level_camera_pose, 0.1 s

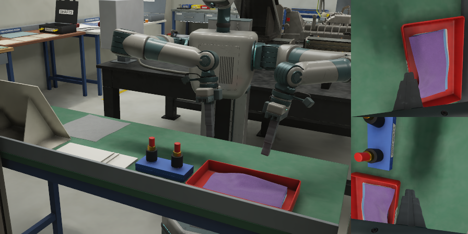R 133 524 1285, 6 98 -20, 45 15 88, 0. L 303 531 1154, -21 97 -9, -45 -18 -88, 0. Base. Camera 645, 1 34 94, 100 -1 0
R533631571506598480545515588000 L576633538479597491455482412000 B500500500

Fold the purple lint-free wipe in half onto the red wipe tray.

R526631577507598483545513589001 L568634534481597488456481412002
